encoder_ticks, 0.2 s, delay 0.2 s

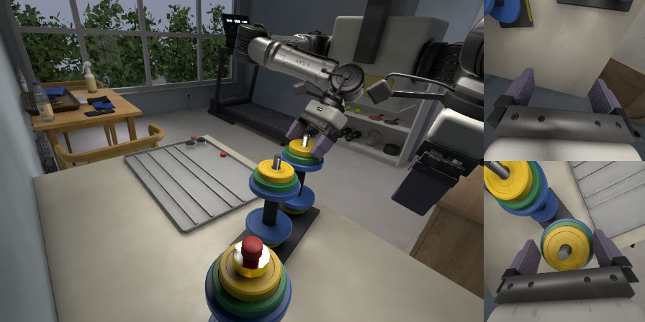R joints 93 1 -100 102 61 -95 -63, 485 82 232, 54 -15 -83, -28 -96 -1, 90. L joints 101 50 -98 78 105 -86 -54, 607 348 308, 2 -17 -99, -99 -14 0, 94. Torso joints 381. Base. Camera 977 397 479, -59 -65 -48, -76 65 6
3110,2065,908,3204,2741,970,1336,90,3197,2617,931,2936,3243,1068,1431,94,381,0,0,2048

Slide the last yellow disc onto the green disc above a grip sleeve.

3136,2063,942,3226,2781,937,1341,90,3197,2616,931,2936,3243,1068,1431,94,381,0,0,2048
